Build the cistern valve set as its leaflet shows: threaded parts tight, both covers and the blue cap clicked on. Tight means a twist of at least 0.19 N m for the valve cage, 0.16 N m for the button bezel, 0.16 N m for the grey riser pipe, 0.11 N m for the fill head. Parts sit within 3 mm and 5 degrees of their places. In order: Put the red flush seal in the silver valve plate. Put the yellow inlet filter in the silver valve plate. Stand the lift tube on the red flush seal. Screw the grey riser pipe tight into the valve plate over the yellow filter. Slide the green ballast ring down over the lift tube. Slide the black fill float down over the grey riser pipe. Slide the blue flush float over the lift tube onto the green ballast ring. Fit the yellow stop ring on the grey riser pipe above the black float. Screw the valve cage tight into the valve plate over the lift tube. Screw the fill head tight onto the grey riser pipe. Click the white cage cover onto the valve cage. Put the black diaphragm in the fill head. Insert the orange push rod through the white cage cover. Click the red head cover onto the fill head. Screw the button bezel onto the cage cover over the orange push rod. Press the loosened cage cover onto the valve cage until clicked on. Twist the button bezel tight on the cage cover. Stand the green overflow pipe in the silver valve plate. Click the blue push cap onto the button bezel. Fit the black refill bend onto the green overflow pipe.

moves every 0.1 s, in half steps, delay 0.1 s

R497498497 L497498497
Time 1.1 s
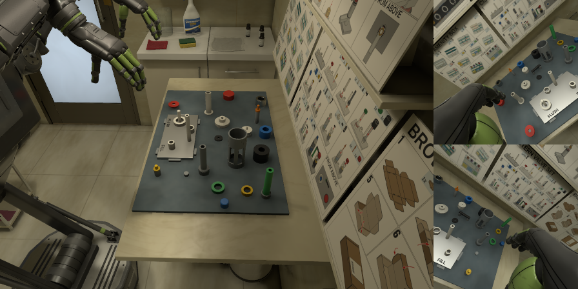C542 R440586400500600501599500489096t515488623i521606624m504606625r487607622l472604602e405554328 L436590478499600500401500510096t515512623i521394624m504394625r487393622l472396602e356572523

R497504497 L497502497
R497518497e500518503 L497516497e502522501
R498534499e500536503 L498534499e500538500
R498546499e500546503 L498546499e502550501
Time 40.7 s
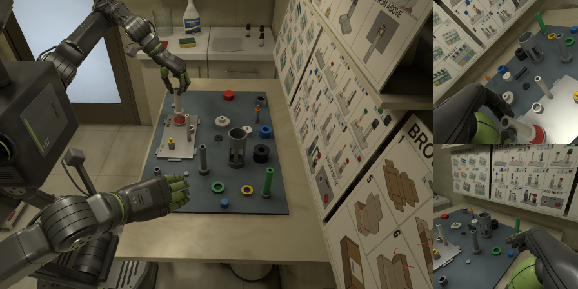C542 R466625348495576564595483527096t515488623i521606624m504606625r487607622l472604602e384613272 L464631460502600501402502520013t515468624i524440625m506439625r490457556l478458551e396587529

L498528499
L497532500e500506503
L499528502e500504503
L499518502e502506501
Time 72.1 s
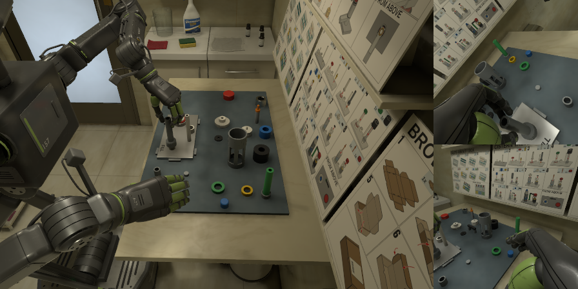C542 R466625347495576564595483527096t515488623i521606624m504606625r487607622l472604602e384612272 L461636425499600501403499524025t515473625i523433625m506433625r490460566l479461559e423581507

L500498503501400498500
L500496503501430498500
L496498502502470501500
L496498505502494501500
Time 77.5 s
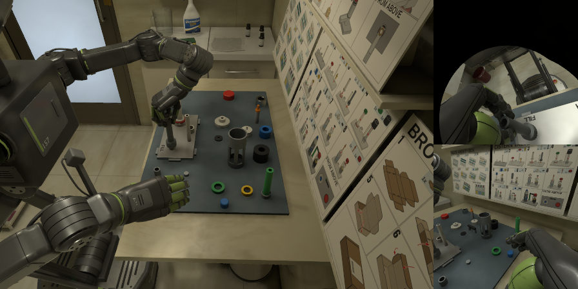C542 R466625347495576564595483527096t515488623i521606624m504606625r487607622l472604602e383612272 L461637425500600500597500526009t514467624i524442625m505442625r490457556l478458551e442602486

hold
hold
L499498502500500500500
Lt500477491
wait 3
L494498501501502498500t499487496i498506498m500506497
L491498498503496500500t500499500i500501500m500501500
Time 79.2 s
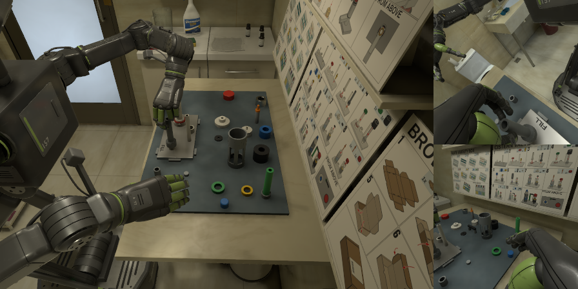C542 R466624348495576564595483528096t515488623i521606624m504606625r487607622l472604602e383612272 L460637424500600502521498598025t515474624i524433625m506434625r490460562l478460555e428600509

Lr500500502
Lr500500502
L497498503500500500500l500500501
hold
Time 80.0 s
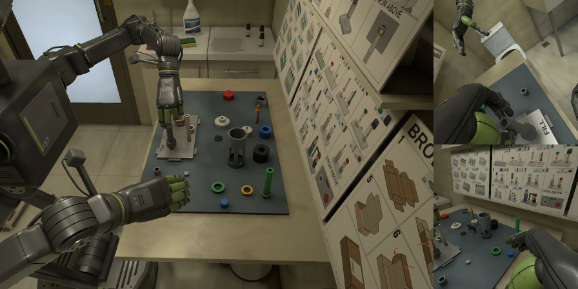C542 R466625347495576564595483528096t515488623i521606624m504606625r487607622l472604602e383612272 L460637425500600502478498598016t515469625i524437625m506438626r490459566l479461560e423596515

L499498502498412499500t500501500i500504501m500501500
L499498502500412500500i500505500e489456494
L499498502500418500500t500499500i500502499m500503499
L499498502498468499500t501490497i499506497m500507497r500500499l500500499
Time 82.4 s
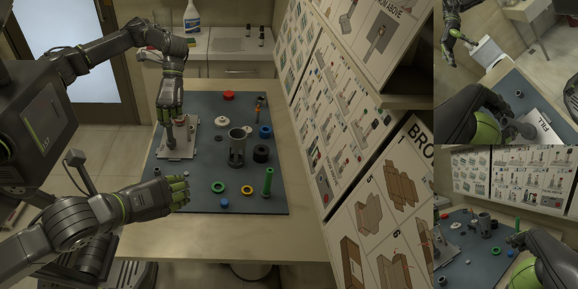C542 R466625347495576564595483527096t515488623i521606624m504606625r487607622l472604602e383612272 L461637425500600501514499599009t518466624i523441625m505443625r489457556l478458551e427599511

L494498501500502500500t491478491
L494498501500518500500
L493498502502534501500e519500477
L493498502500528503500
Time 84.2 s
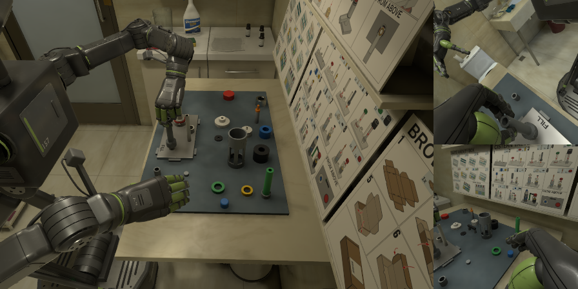C542 R466625347495576565595484526096t515488623i521606624m504606625r487607622l472604602e382612272 L461637425501600500529499596010t517467624i524441625m506444625r489457556l478458551e429600508

R480496474511514512500 L492496501502504501500t500502500i500498500m500498500
R475496464514518514500 Lt500504500i500496500m500495500
R472498462517520514500 L493494502502504501500t499510500i500489500m500485500r500501502l500501501
R472498462519520515500 L495490503t498524500i500478500m500471499r500501504l500500503
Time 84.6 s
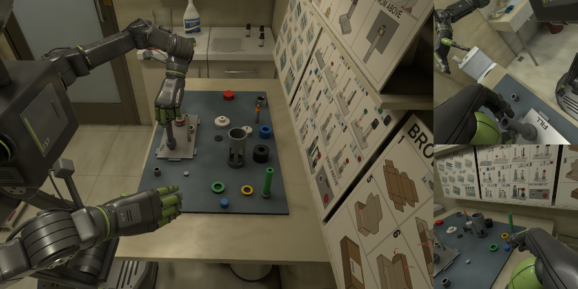C542 R462624341496569572598490515096t515488623i521606624m504606625r487607622l472604602e375611271 L460637424500600501531499595017t517471624i524438625m505440625r489457556l478458551e430600508

R475502464517518514500 L499478502t498520500i500480500m501474499l500501503
R478504470517516511500 L503464500500496500500t499513500m501486500r500501506l501502506
R484502479512512507500 L512454489500484500500t500503500
R488500486506508505500 L523454475498470499500r500501505l501500503
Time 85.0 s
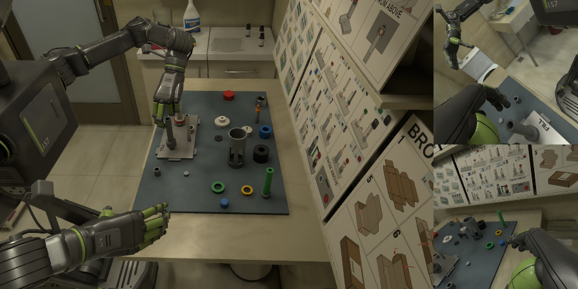C542 R457625333501558581600499500096t515488623i521606624m504606625r487607622l472604602e361608270 L461630423499600502527499596061t515491624i524417626m506414625r490459563l478461557e430597506

R492500494503504503500 L544476455498456499500l501500502e511470473
L561506437500448500500m500501500e521474458
R499498502 L569524430500444500500
L569534430498444499500l500500501
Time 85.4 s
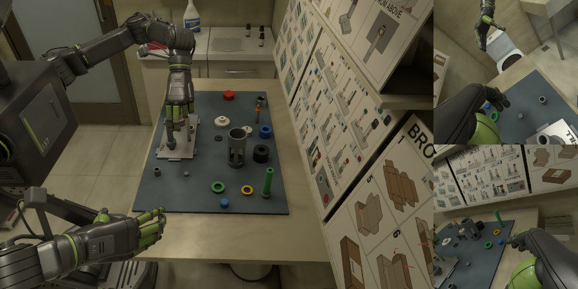C542 R456625332502557582600500498096t515488623i521606624m504606625r487607622l472604602e360607270 L473630411499600502490498599060t515491624i524416625m506416625r490460566l479461559e435591498

L565544432500444497500
L560552435500444497500
L557560438500444497500e523488434
L554566443500444497500e522488425
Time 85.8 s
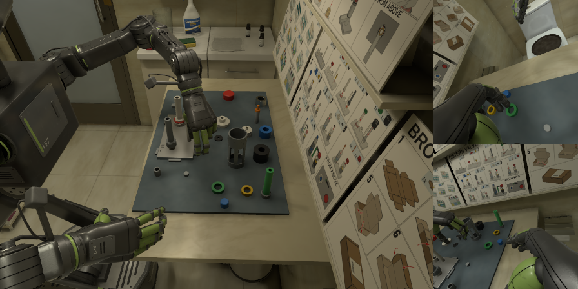C542 R456625332501557582600500498096t515488623i521606624m504606625r487607622l472604602e360607270 L487641396499600502450498587060t515491624i524416625m506416625r490460566l478461560e440589484

L550564448500446497500e520494421
L546560452500452497500e517504421
L536552462500460497500e512506430
L526546474498466499500e507508447
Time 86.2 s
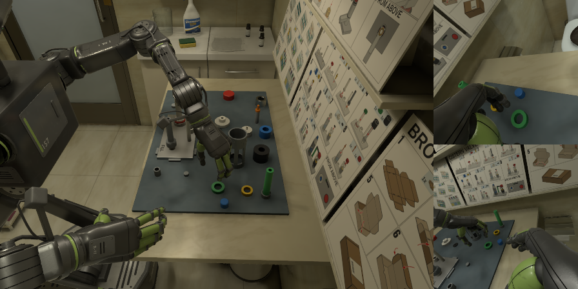C542 R457625332501557582600500498096t515488623i521606624m504606625r487607622l472604602e360607270 L497654385499600502423498564060t515491624i524416625m506416625r490460566l478461560e444589467

L513534487498476499500
L503524497501486498500
L499512502
L497504503498498499500
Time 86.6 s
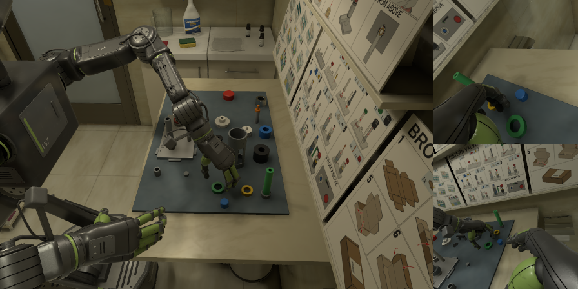C542 R456625332501557582600500498096t515488623i521606624m504606625r487607622l472604602e360607270 L499660383499600502415499553060t515491624i524416625m506416625r490460566l478461560e445591462

hold
hold
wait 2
L500496503
R499498504
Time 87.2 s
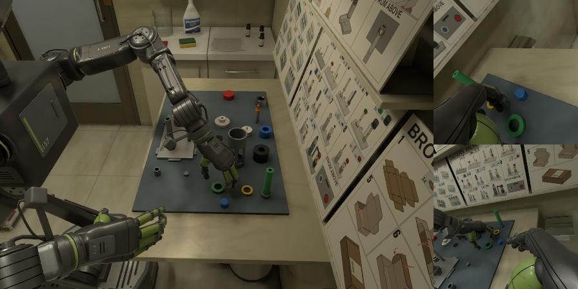C542 R456625332501557582600500498096t515488623i521606624m504606625r487607622l472604602e360607270 L499660383500600501415499553060t515491624i524416625m506416625r490460566l478461560e445591463

hold
hold
hold
L497508500t500495500i499505500m500505500
L496518499
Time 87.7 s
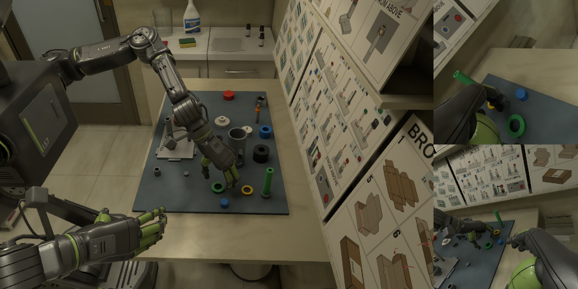C542 R457625332501557582600500498096t515488623i521606624m504606625r487607622l472604602e360607270 L500660383500600501415500553060t515491624i524416625m506416625r490460566l478461560e445591463

L497522500502500501500t500495500i500505500m500505500
L497518500t499496500i500505500m500505500
Lt499496500i500505500m500505500
L497500503t500496500i500505500m500505500
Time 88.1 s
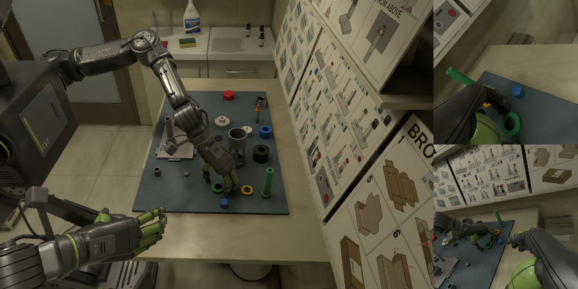C542 R457625332501557582600500498096t515488623i521606624m504606625r487607622l472604602e360607270 L499665383499600501415498553047t515485624i524423626m506423625r490460566l478461560e445594462

L497498503t500496500i500505500m500505500
Lt500496500i500506500m500505500
Lt500496500i500505500m500505500
Lt500496500i500506500m500505500
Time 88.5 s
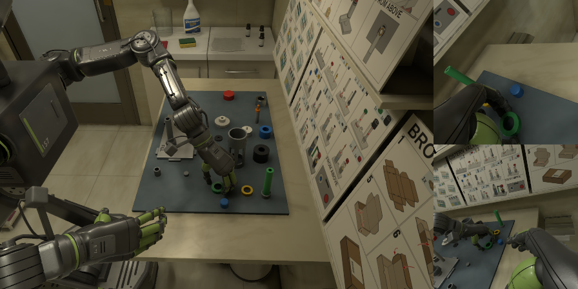C542 R457625332501557582600500498096t515488623i521606624m504606625r487607622l472604602e360607270 L499665383499600501415499553036t515480624i524429626m506429625r490460566l478461560e445594462

Lt500501500i500501500m500505500
Lt500497499i500502499m500501499
Lt501491499i499503499m500502499r500500498l501500498
Lt501486498i499506499m500503499r500500497
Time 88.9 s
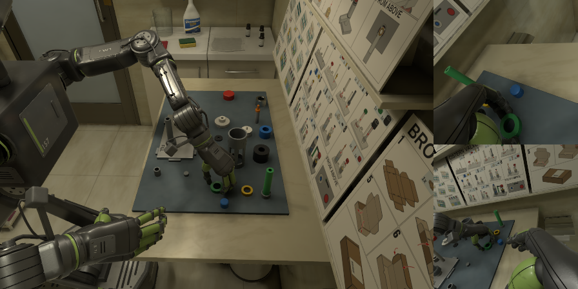C542 R457625332501557582600500498096t515488623i521606624m504606625r487607622l472604602e360607270 L499665383499600501415499553034t515480624i524431625m506431625r490460565l479461559e445594462

L499494502m500504499l501500497
L497478503i499508498m500506498r500500497
L495460509r500500497l501500498
L487440526l500500498e487460526
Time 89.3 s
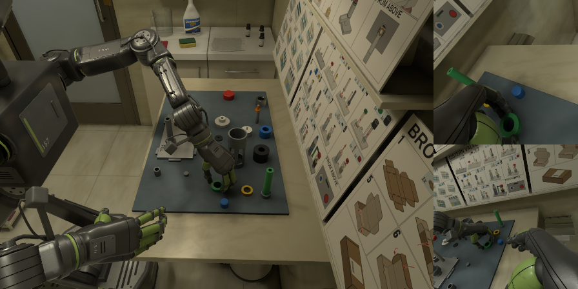C542 R457625332501557582600500498096t515488623i521606624m504606625r487607622l472604602e360607270 L499661383499600501415499553032t515479624i524432625m507431625r490460562l479461556e445592463

L478428546t501488498r500500497l500500498
L471424561t501489498i500506499l500500498
L468428569500500500500t501488498r500499497l500499498
L466430570l500499498
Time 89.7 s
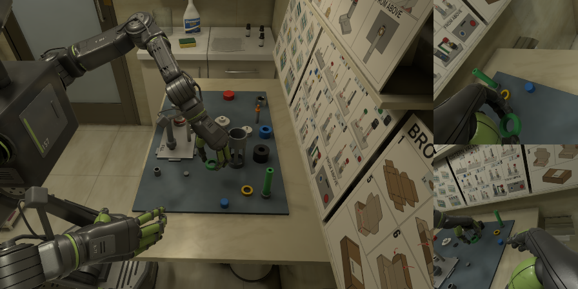C542 R457625332501557582600500498096t515488623i521606624m504606625r487607622l472604602e360607270 L494645395500600501415499553032t515479625i524432626m507431625r490460559l479460554e439581477

L466430570r500499498l500499498e462462567
L465430572r500499498l500499498e457464566
L465432572
L463440578
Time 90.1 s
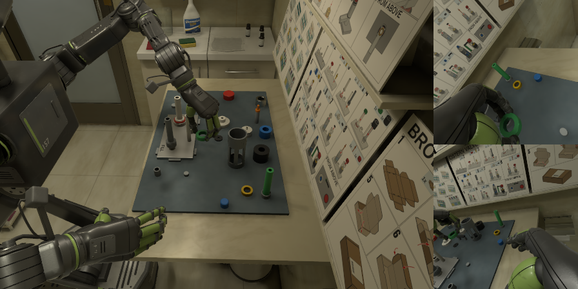C542 R457625332501557582600500498096t515488623i521606624m504606625r487607622l472604602e360607270 L487630411500600501415499553032t515479625i524432626m507431625r490459556l478459551e430574492

L461450584r500498499
L460466588e445500574
L457480591e443508574
L456496593e441522576
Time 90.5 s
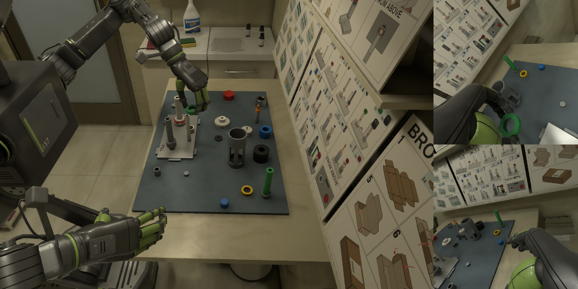C542 R457625332501557582600500498096t515488623i521606624m504606625r487607622l472604602e360607270 L478623430500600501415499553032t515479625i524432626m507431625r490457556l478459551e418575509

L456508593500500500500e438532573
L457516594
L459518593
L462518582
